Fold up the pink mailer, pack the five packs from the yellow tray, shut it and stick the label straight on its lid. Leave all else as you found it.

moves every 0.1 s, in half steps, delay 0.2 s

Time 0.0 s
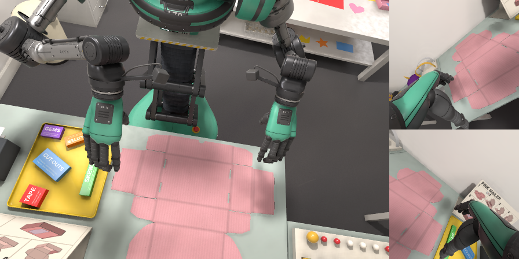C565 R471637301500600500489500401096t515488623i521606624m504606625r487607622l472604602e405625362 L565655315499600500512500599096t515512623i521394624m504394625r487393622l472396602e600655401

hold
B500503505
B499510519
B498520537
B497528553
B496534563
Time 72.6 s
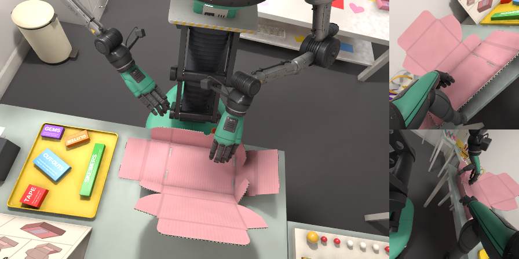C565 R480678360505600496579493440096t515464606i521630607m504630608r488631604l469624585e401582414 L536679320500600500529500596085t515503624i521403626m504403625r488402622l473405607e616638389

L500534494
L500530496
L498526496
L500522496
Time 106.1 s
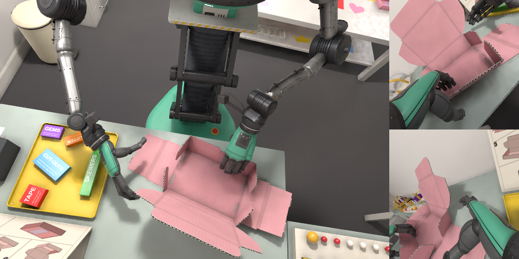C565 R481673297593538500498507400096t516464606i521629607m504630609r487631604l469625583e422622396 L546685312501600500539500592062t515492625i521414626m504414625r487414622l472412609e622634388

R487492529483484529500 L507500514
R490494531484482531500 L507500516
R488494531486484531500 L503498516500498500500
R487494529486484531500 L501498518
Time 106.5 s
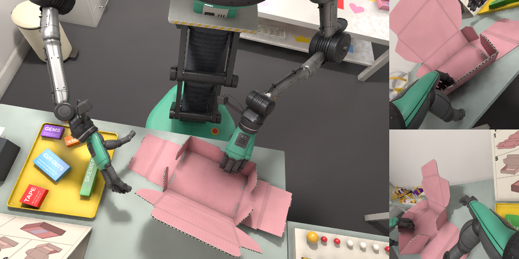C565 R475671302585552504506498400096t516464606i521629607m504630609r487631604l469625583e416616400 L547688314501600500539500592062t515492625i521414626m504414625r487414622l472412609e622634390

R488496531484484531500 L501500520500496500500
R490496531483482529500 L501500522500496500500
R490494531485482529500 L499500522500496500500
R489494529484484531500 L499500524500496500500
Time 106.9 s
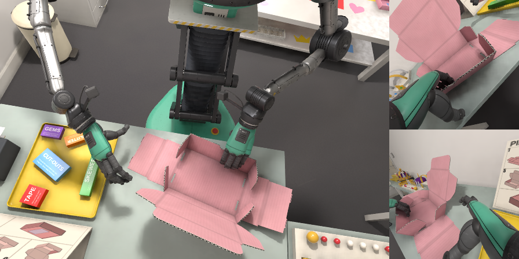C565 R472671309571570506518490402096t516464606i521629607m504630609r487631604l469625583e411608403 L547688318500600499537500593063t515492625i521414626m504414625r487414622l472412609e624634393

R490494531484484531500 L499500522500496500500
R490496533486484531500 L501500522500496500500e506498510
R490494531485484529500 L499500522500496500500i500501500
R490496531483484529500 L499500522500496500500
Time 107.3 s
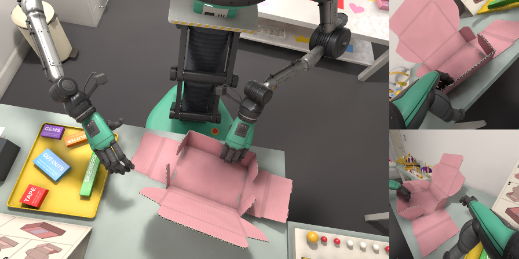C565 R469670315554584505532485407096t516464606i521629607m504630609r487631604l469625583e407601406 L547688322500600499535501594063t515492625i521414626m504414625r487414622l472412609e624635396

R490496533484484531500 L499500524500496500500
R490498533486484531500 L499500522500496500500
R492496532486484531500 L499502522502496500500
R492498532485484529500 L499500522500496500500
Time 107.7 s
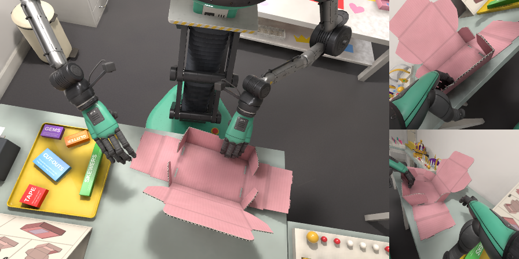C565 R466670321534594499546483413096t516464606i521629607m504630609r487631604l469625583e404592408 L547688327500600499532501595062t515492625i521414626m504414625r487414622l472412609e625635399

R492502540485486525500 L499500520500496500500
R494510550485490521500 L501500518500496500500
R499510552487494515500 L501500514
R502510542490496508500 L501500512500498500500
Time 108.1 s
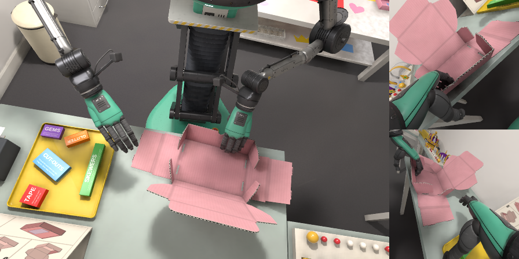C565 R464670329516598491558484420096t516464606i521629607m504630609r487631604l469625583e402584411 L547688331500600499529501596062t515492625i521414626m504414625r487414622l472412609e626635402

R502510532 L498500508
R503510526496502498500 L498500506
R503510528 L500500504500498500500
R503508530498502498500 L500500506i500501500
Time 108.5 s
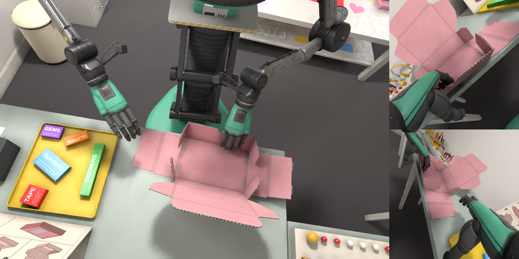C565 R463672337511598486560482422096t516464606i521629607m504630609r487631604l469625583e401578414 L547688333500600499528501596062t515492625i521414626m504414625r487414622l472412609e626635404

R501508530498502498500 L500500506
R501508528496502498500 L500500506i500502499
R502512532496502498500 L500500506
R504514540496502496500 L500500508500498500500
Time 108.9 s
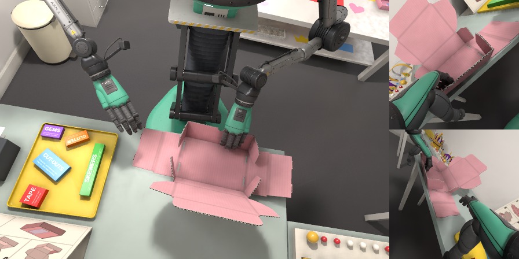C565 R464674342512598484558480421096t516464606i521629607m504630609r487631604l469625583e401576415 L547688334500600499527501596062t515492625i521415625m504414625r487414622l472412609e626635405

R504516546494502496500 L498500510
R506514548494502496500 L498498510500498500500i499500501
R507516552494502496500 L501498512500498500500i500499501
R507524570494504494500 L501500516500496500500
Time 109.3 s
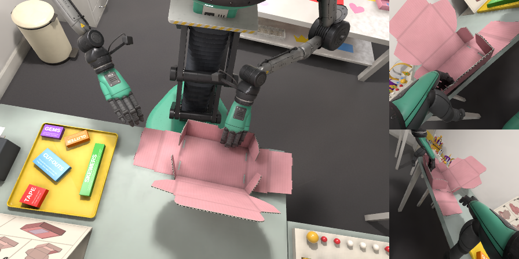C565 R465677350514597480557475421096t516464606i521629607m504630609r487631604l469625583e401575418 L547688336500600499526501596062t515492625i521416625m504414625r487414622l472412609e626635406

R508530586492506492500 L501502520
R508528580492506492500 L499500520500496498500
R507520560492504494500 L499500518
R504512532 L498500510500498500500
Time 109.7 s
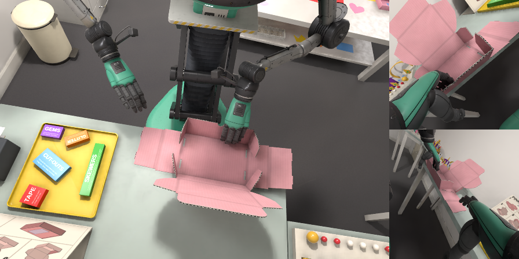C565 R467682365517595474553469421096t516464606i521629607m504630609r487631604l469625583e401575420 L547688339500600499524501597062t515492625i521414626m504414625r487414622l472412609e626635408

R503504512
hold
hold
L492500498500496500500
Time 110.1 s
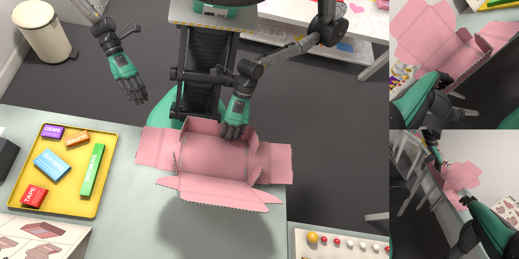C565 R468684371518594471551465421096t516464606i521629607m504630609r488631604l469625583e401577419 L547688341500600499523501597062t515492625i521415626m504414625r487414622l472412609e626635410

L484498497500492500500
L472498497500492500500
L466500502
L470500509
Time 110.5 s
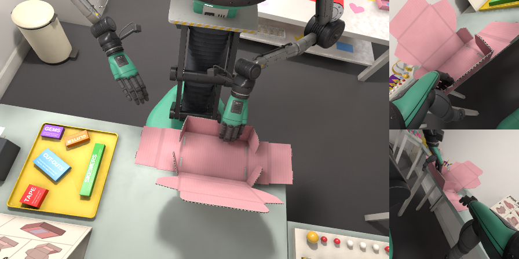C565 R468684371518594471551466421096t516464606i521629607m504630609r488631604l469625583e401577419 L545688341500600499519501598062t515492625i521415626m504414625r487414622l472412609e624636410

L479500517
R500500500 L491500522
L499500526e508494510
L503500528
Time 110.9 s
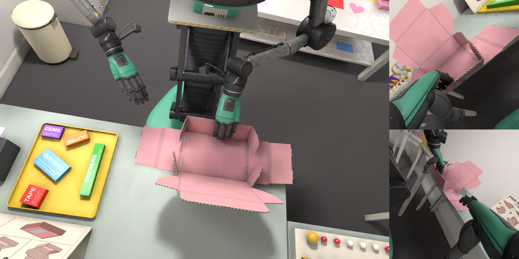C565 R468684371518594471551466421096t516464606i521629607m504630609r488631604l469625583e401577419 L539688343500600499519501598062t515492625i521415626m504414625r487414622l472412609e618639411

L503500524
L501500516
hold
hold
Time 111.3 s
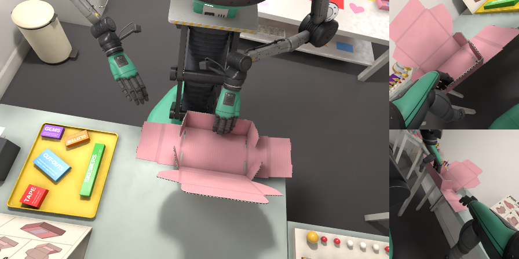C565 R468684371518594471551466421096t516464606i521629607m504630609r488631604l469625583e401577419 L540688348500600499519501598063t515492625i521414626m504414625r487414622l472412609e620638413

hold
R500520506496502496500 L508496492506502498500t500507500i500494500m500494500r500494500l501498500
R503544512492506494500 L515490483510506498500t500512500i500487500m500489500r500489500l501494498
R507570516490508493500 L519486477514510497500l500494498
R509584516488510493500 L521486477514512497500i500495500l499494497
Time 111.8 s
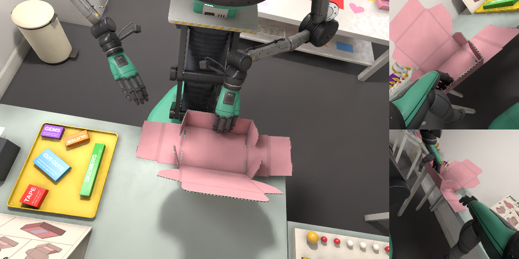C565 R468685371519594470550465421096t516464606i521629607m504630608r487631604l469625583e401579419 L540688348501600501519499598065t515493625i521413626m504413625r487413622l472411609e620638413

R512584509486512493500 L521486475514512497500
R514574499486514493500 L523486473512510497500i500501500l499495498
R516568491486516495500 L524494469
R513562487488514495500 L524500467502502500500
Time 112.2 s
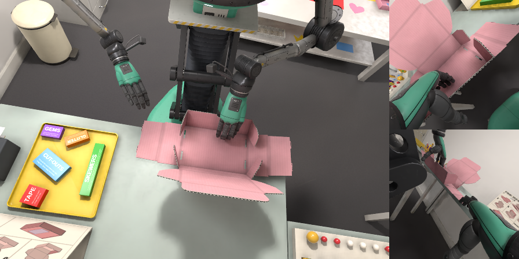C565 R470701373522589460543455422096t516464606i521629607m504630608r488631604l469625583e405597414 L544685344503599510526490596086t515504625i521403626m504403625r487403622l473406607e623637407

R510538492492510498500 L521508473
R504514496498504500500 L515514479
L507520490500500500500
R502498496 L502522496t500499500
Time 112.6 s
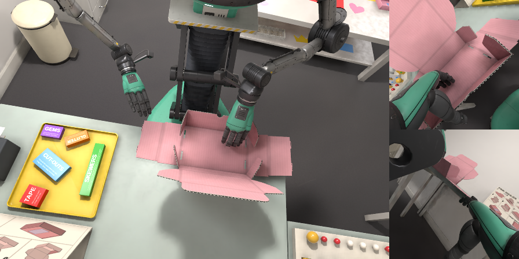C565 R472712371521585451533447422096t516464606i521629607m504630608r488631604l469625583e412612412 L549685338504599513529487595086t515504625i521403626m504403625r487403622l472403606e625635403

R513498475 L500516502
R526496451
R533490440
R531482446500498500500 Lm501498501
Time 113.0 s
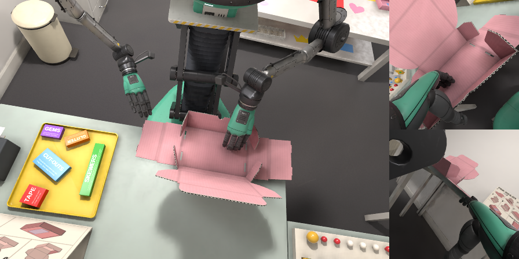C565 R473713369521585451533447422096t516464606i521629607m504630608r488631604l469625583e412612411 L550688336504599511529488595085t515504624i521403626m504404625r487403622l472402606e625635403

R520464465500494500500
R509448484500488500500
R503442490502484500500m500501499 L500512502
R503448490502482502500 Li500500499m501497501
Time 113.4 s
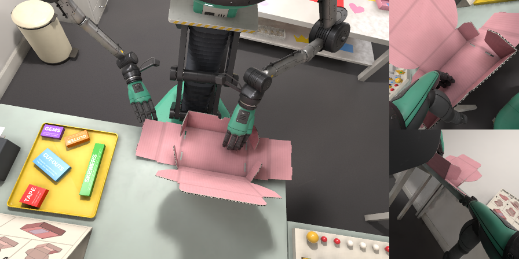C565 R479709359521585452535447423096t516464606i521629607m504629609r488631604l469625583e412612409 L550688336503599510529489595084t515503625i521403626m504404625r487403622l472402606e625635403

R501456488504480502500t499500500m500502499
R501464488504480502500
R499468488506480504500 Lm501496501
R501468488506478504500 Li500500501
